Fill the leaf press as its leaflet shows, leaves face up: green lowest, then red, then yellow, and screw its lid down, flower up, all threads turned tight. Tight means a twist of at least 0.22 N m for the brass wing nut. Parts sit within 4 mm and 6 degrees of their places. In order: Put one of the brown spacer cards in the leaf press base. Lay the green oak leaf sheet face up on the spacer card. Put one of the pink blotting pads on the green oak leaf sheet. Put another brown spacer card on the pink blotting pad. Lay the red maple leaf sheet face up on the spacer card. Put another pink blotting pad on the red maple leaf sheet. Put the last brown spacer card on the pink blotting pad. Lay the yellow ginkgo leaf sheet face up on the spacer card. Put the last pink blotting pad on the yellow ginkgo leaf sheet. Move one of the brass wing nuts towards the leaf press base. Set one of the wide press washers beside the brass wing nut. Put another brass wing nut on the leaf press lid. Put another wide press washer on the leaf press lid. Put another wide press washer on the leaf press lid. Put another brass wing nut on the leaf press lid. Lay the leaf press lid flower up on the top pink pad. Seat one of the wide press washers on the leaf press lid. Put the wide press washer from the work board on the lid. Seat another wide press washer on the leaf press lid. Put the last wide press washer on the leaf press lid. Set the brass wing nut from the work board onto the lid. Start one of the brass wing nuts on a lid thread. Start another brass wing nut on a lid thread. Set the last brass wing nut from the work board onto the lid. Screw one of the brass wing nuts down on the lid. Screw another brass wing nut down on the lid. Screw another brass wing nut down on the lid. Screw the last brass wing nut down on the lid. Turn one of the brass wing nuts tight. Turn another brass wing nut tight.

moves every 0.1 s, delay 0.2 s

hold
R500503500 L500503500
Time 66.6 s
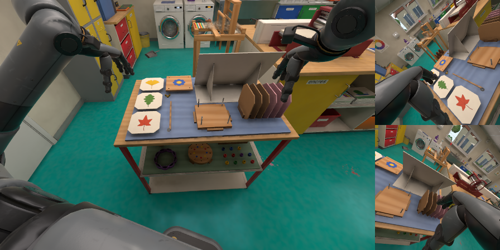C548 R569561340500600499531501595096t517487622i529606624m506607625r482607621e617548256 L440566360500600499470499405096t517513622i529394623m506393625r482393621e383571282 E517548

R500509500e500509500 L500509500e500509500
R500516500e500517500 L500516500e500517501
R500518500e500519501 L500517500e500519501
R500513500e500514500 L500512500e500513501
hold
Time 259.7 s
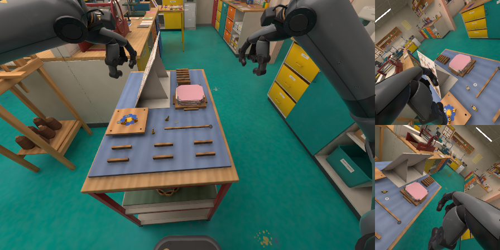C547 R548554356500600500483500598025t517518607i527575609m506544575r487540567e606562286 L448554356500600499483499401024t517482607i527425609m506456575r487460567e381530269 E500547

hold
hold
hold
R487509502500501502500t500498501i500502500 L490512500500498499500t500503501i500498500 B500500500
R473517504499502504500t500492506i501507506 L478525500500497498500t500508506i501493506
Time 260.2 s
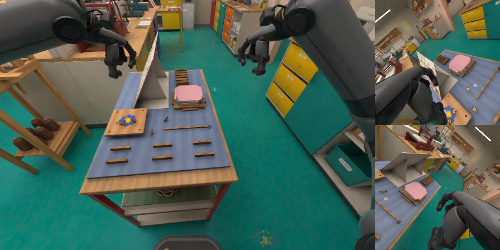C547 R548554356500600500483500598025t517518607i527575609m506544575r487540567e607562287 L448554356500600500483500401024t517482607i527425609m506456575r487460567e381530270 E500547

R462524506499502505500t500488512i501513513 L469535500499496496500t500513513i501487514
R456527507499503505500t500487514i501513514 L466540500499495495500t500513514i501486514
R455529507499503506500 L465542500500494496500
R456529507499503506500 L466542500500494496500
R456530507499503506500 L466541500499494496500
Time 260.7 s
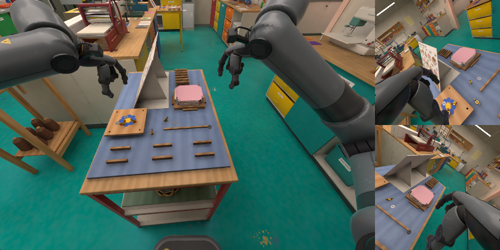C547 R531565359492600498487501599046t517504621i528590624m506544575r487540567e601567291 L435570356506600499490500400047t517496621i528409624m506456575r487460567e377532260 E500547

R456529507500503506500t500498500 L465541500499494496500t500501500
R456529507500503506500 L465541500500494496500
R455529507499503507500 L465542500500494496500
R456528507499503507500 L466541500500495496500
R456529507499503506500 L466540500499495496500
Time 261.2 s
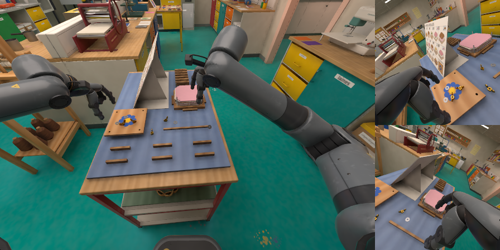C547 R506581363481598497492502600050t517501623i528591625m506544575r487540567e588575298 L415593356513599499502499400049t517498623i528408625m506456575r487460567e374533250 E500547

R456529507500503506500 L470536500499495496500
R456529507500503506500 L477528500500496497500
R457529506499503506500e472510503 L487516500501497499500
R457529506499504507500e471509502 L495506500
R457529507500504507500 L498501500
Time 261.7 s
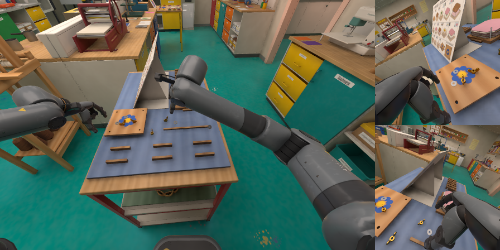C547 R481597367470595496498503600050t517501623i528591625m506544575r487540567e572582302 L400612356519598500510498401049t517498623i528408625m506456575r487460567e373536248 E500547

R458528507500503506500
R462525506500503505500
R471519505500502505500
R484511503
R494505502500501502500
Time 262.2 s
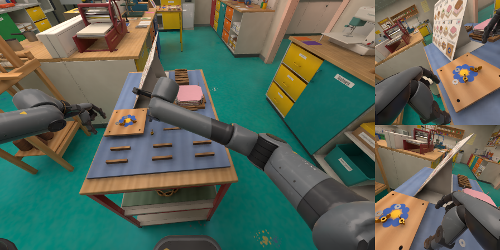C547 R459611371460592497503505600050t517501623i528591625m506544575r487540567e555587302 L399613356519598500511498401049t517498623i528408625m506456575r487460567e373536248 E500547

R499501501
hold
hold
hold
hold
R501499500
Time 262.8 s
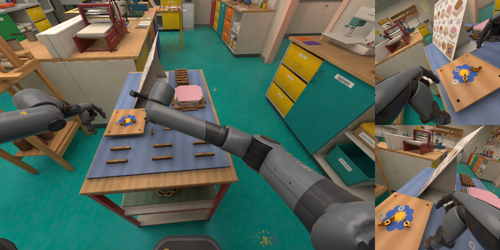C547 R456614371458591497504505600050t517501623i528591625m506544575r487540567e551588302 L399613356519598500511498401049t517498623i528408625m506456575r487460567e373536248 E500547

hold
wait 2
R500509501 L498509500
R500518501 L495518501499500499500
R499522501 L493522502
R499522501 L494521502
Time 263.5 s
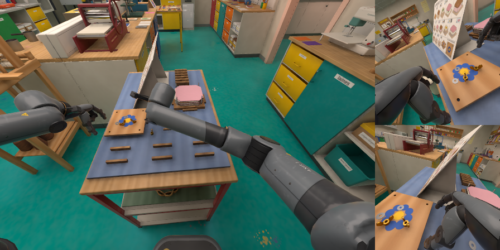C547 R456616372458591497504505600050t517501623i528591625m506544575r487540567e551588302 L398615356519598500511498401049t517498623i528408625m506456575r487460567e373537249 E500547

R499518500e500503499 L497518501
R498513499 L502513500
R496507500 L505507500e501500505
R494503499 L507502500e501499504
R493500499 L507500501
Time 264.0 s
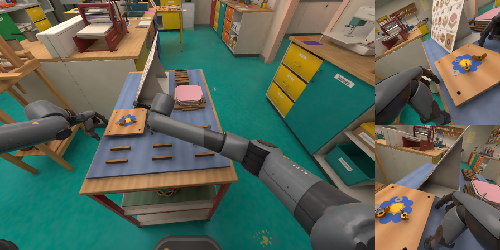C547 R455625372458591497504505600050t517501623i528591625m506544575r487540567e551591300 L397625356519598499511497401049t517498623i528408625m506456575r487460567e373541252 E500547

R494500499 L506501499
R495500500 L505499500
R496500499 L504499500
R497499499i500501500 Li500501500
Rt502501501 L503500501
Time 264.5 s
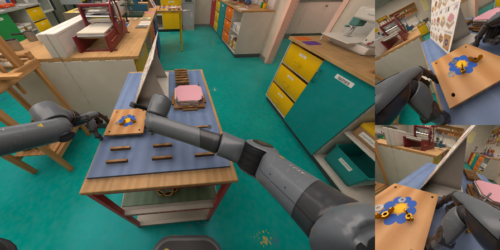C547 R452626372458591497504505600050t516501623i528591625m506544575r487540567e548591300 L400625357519598499511497401049t517498623i528408625m506456575r487460567e373541253 E500547

hold
hold
R498494499 L503494500
R498489499t502500500i500499500 L504489500
R502484498t502504500i500495500m500500499r500500499 L508484500
R508481498t502508501i499491501m500500497r500500497 L513481499
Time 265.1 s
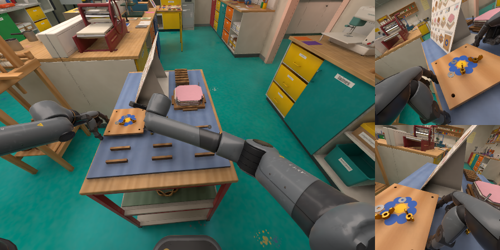C547 R452624372458591497504505600050t515501624i528591625m506544575r487540567e548590300 L400624357519598499512497401049t517498623i528409625m506456575r487460567e373541252 E500547

R515479498500500500500t502510501i499490501 L520479499
R520479498t503506500i500496500m500500497r500500497 L524480499i500499501
R523480498t503501500i500501500m500500497r500500497 L527480500501502500500
R525482498500501500500t503497500i501504500m500500497r500500497 L529481500
R529483499t502496500i500504500m500500497r500501498e525497500 L533483500500502500500
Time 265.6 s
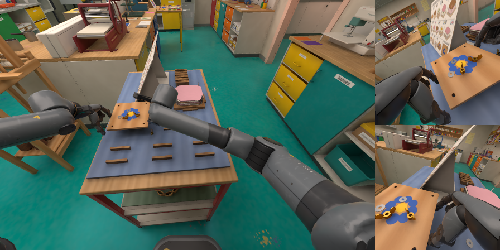C547 R459615371458591497504505600038t514509624i527583626m506544571r487540563e553589301 L408614357519598500512497401050t517498623i528408625m506456575r487460567e373538251 E500547

R532486501i500504500m500500499 L536486501
R535491502t503497500m500500501r500501501 L539490502i500501499
R537494503m500500503r500500502 L541493503
R538496504t503498500i500502499r500500502 L541495503
R538496504m500500502r500500502 L541495503
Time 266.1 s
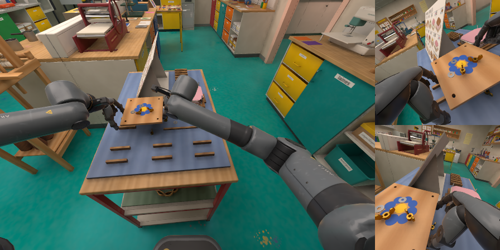C547 R477608372458591498505504600045t514505624i527588626m506544569r487541561e567589300 L425608358519598499511497401049t517498623i528409625m506456575r487460567e374540256 E500547

R539497504m500500502 L542496503e508508525
R539496504 L542496504501501500500e509509526
R539496504r500499501 L541496504
R538497504t502499500i500501500e526495489 L541496503
R538497505e525494489 L540496504
